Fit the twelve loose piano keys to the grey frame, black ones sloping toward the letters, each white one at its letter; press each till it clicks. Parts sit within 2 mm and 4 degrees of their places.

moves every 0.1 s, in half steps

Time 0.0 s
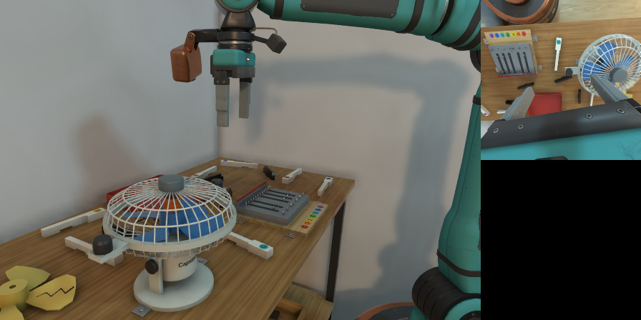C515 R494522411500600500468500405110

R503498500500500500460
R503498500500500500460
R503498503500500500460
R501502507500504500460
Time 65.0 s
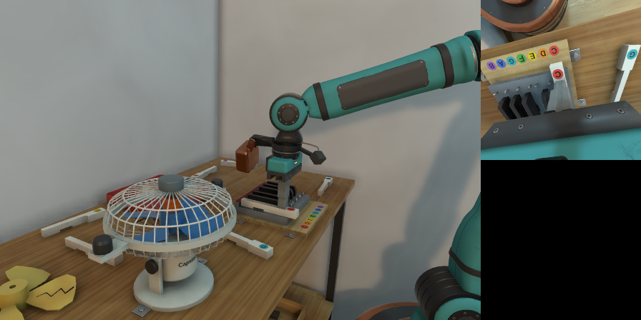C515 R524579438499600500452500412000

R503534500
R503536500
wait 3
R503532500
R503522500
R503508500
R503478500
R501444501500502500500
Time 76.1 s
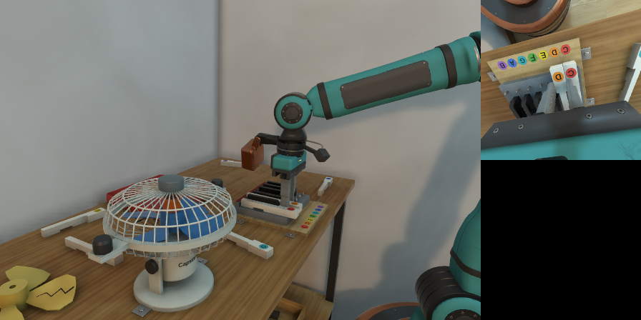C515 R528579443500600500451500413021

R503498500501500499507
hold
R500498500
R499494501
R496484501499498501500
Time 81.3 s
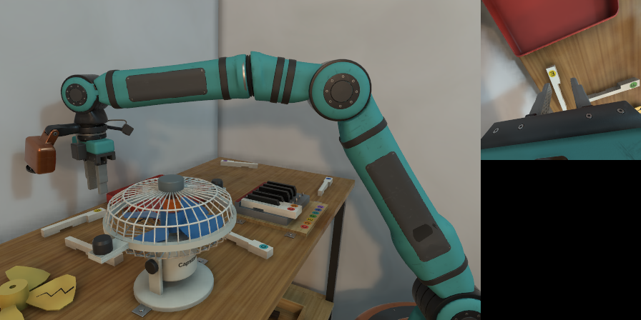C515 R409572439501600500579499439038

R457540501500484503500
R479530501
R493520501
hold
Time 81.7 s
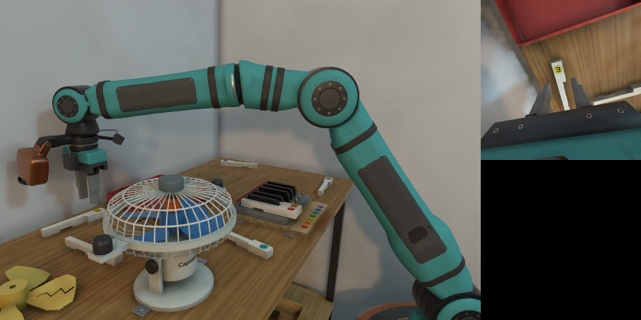C515 R405578439500600500582500443038

R501502501
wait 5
R504496502
hold
hold
R501504501
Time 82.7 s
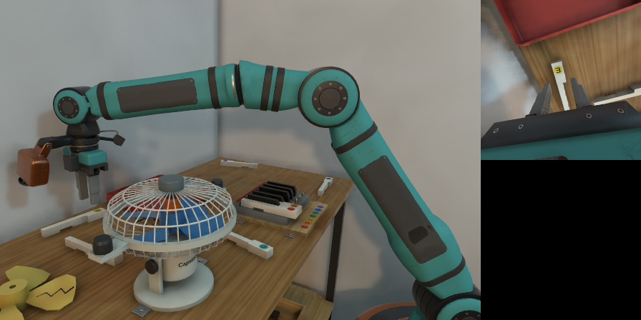C515 R405578439500600500582500443038

R500514503
R500528503
R501536501
R501538501
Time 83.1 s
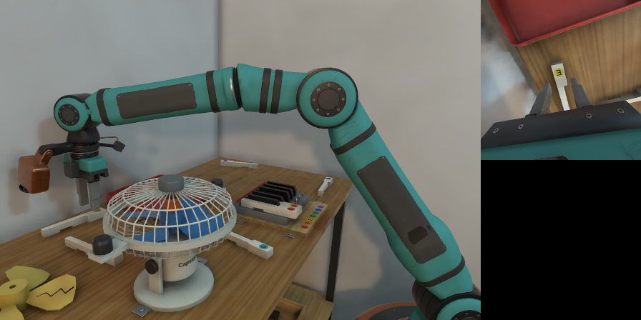C515 R405583439500600500582500443038

R501532501
R501522501
R504512502
R503506500
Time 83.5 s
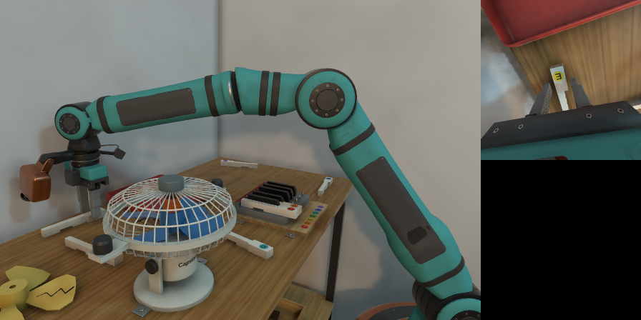C515 R405587439500600500582500443038

hold
R501498501
R501498501500500500462
hold
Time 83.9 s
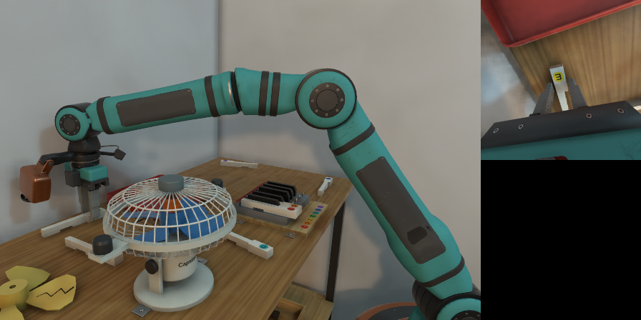C515 R405587439500600500582500443022

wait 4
R504496502
R504492502
R510486502500502500500
R518476502500506500500
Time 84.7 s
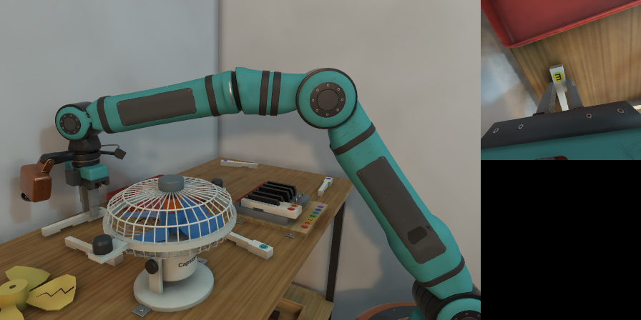C515 R405587439500600500582500443021

R539460504500512500500
R562446505500520500500
R596438506500530500500
R623440509500540500500
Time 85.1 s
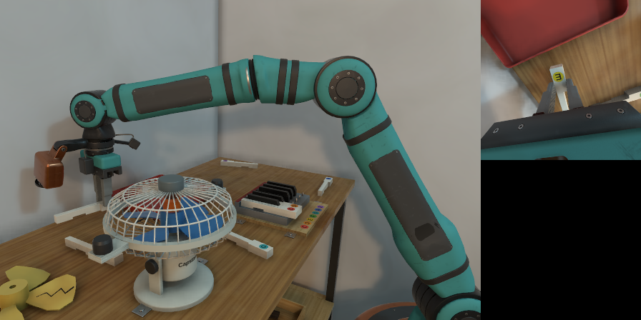C515 R416579440500600500574500433021

R645446510500548500500
R658454512500552500500
R665464511500554500500
R669470512500556500500
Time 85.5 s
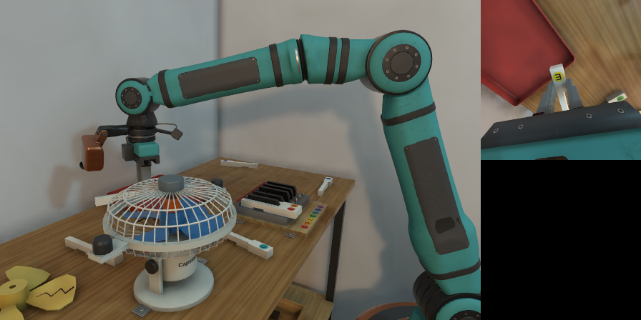C515 R442572442500600500551500414021

R669474512500556500500
R671476514499556499500
R671480514499556499500
R671482511500556497500
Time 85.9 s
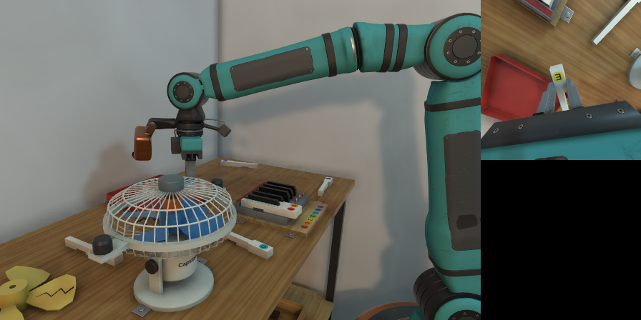C515 R470568444499600500520500402021

R671486511501558499500
R671488511501556499500
R669494512500556500500
R669498512500556500500
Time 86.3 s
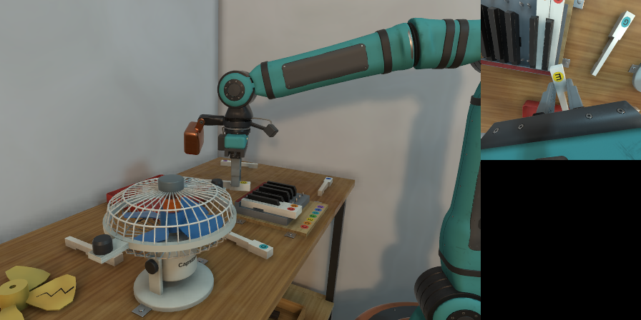C515 R499567446499600500487500401021

R664504512500554500500
R655508512501552499500
R631512509500544497500
R606516508500534497500
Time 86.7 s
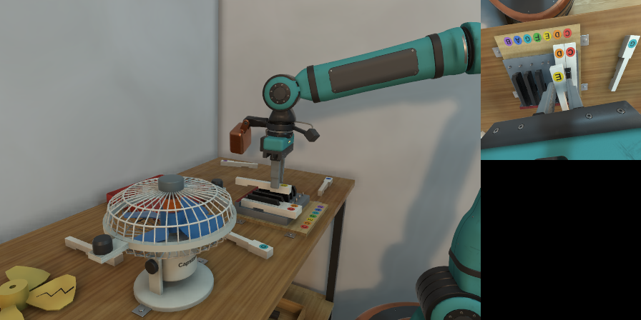C515 R523569448499600500459499409021

R572518504501522499500
R544516503501514499500
R523510501
R508506500
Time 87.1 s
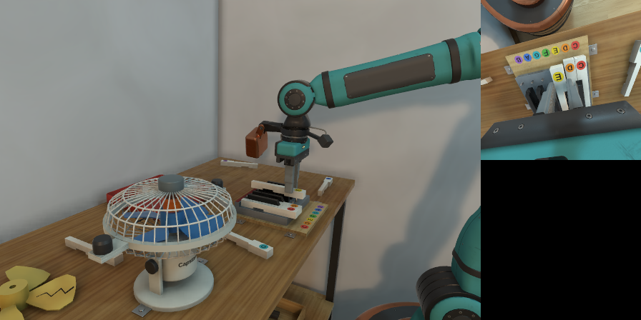C515 R531572448500600500451500413021

hold
hold
R501498499
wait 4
R501498499
hold
hold
R501504499
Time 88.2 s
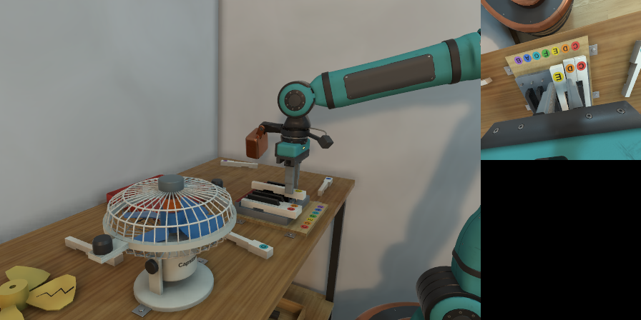C515 R531572448500600500451500413021

R503510500
R503518500
R503522500
R501522499501500501500
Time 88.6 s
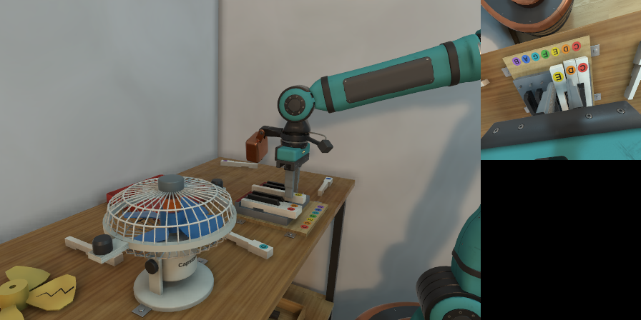C515 R531575448500600500451500413021

R501522499
R501516499
R501512499
hold
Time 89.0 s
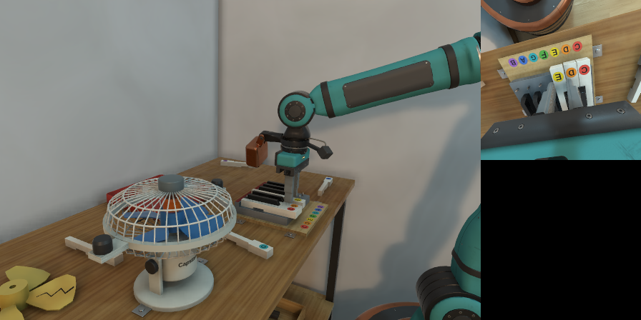C515 R531578448500600501451500413021

hold
hold
hold
R503498500500500500510
R503498500500500500507
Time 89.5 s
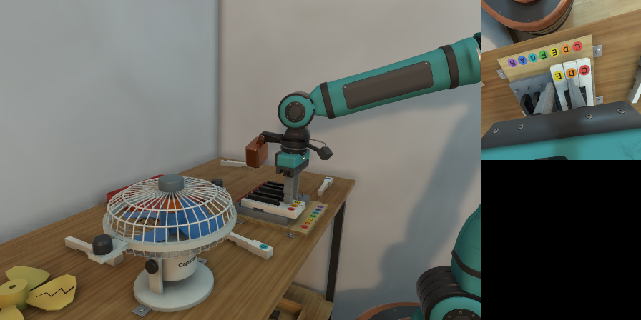C515 R531579448500600501451500413032

hold
hold
R500494500
R496486501499500499500
R496482501
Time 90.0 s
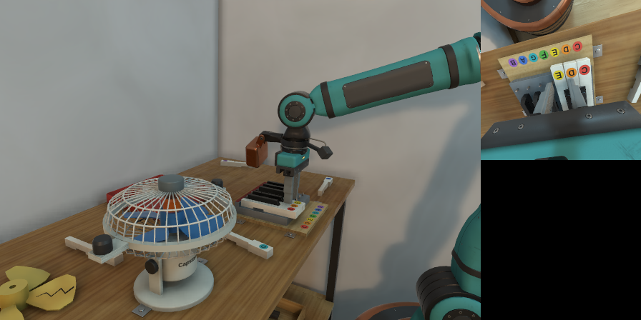C515 R531578448500600501451500413028

hold
R500490500
hold
hold
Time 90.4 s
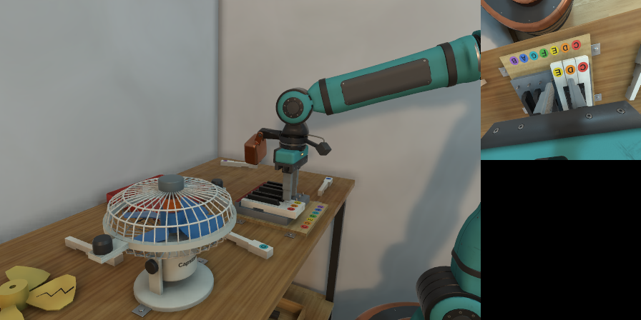C515 R530576448500600500451500413028

R501498499500498500471
hold
hold
hold
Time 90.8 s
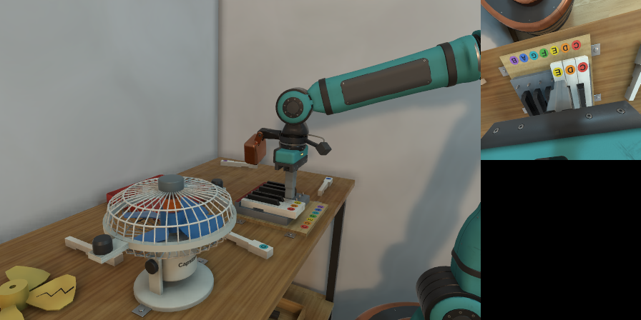C515 R530576448500600500452500412000

R501500501
R501508501
R503516500
R501524499
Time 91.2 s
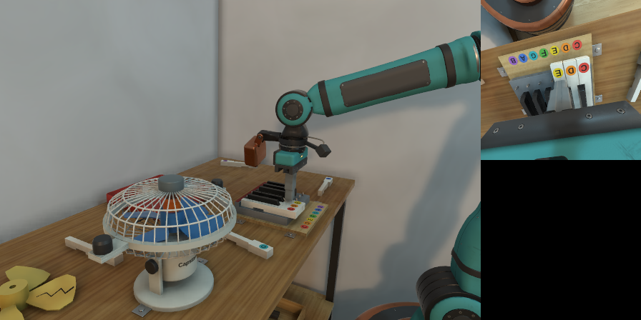C515 R530578448501600500452500412000

R501526499
R501526499
R501530499
R501534499
R501536499
hold
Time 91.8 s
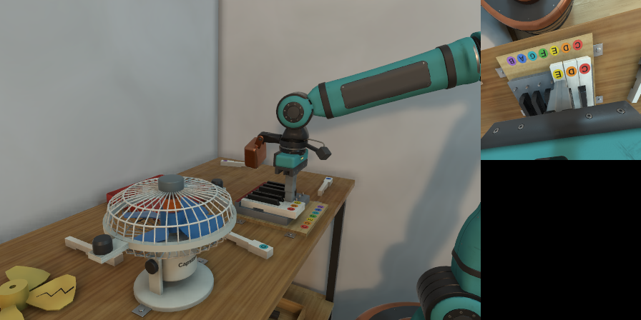C515 R530579448500600500452500412000

hold
R501534499
R501532499
R501522499
R501506499
R499478499
R494446497
R480416496
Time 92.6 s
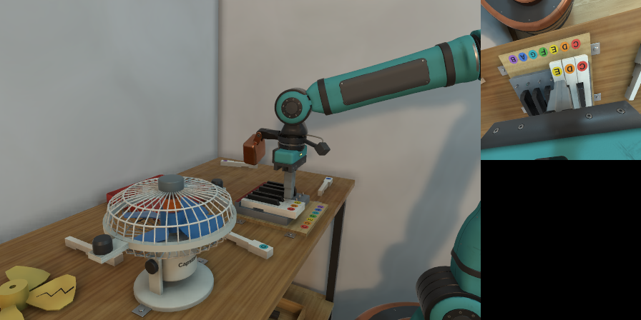C515 R529574448501600500452500412000

R462406494499502499500
R430424492496500496500
R397448489495500491538
R370476484493500490500
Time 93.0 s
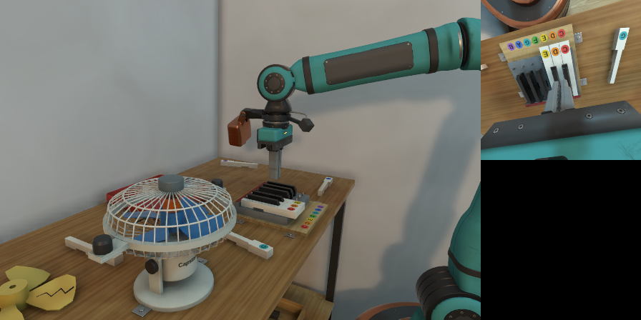C515 R517563447503600498452500412015

R354494477495500488500
R346504469493500487500
R343510460493500487500
R345512450492500488500
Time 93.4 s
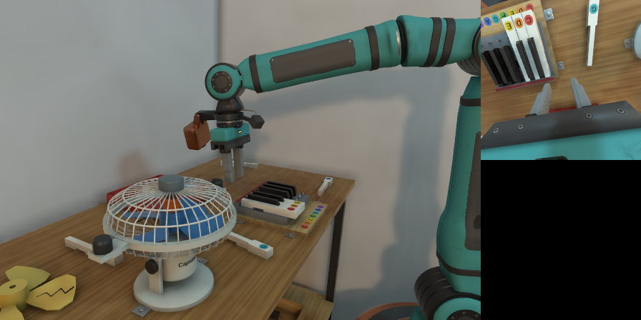C515 R491563442511599495452501412038

R348512442492500488500
R354512431492500488500
R359512421492500488500
R365512410492500488500
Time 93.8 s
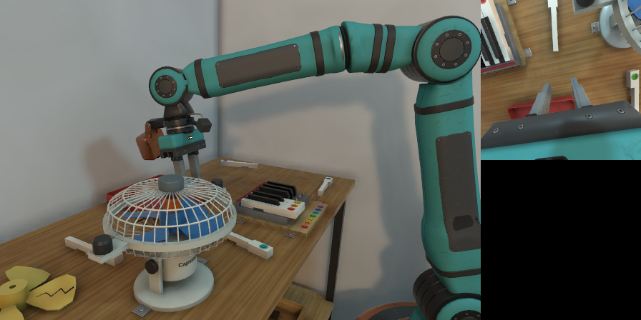C515 R466565430518598491452501412038

R369512400492500488500
R377512393492500488500
R385516388492500488500
R397522388492500488500
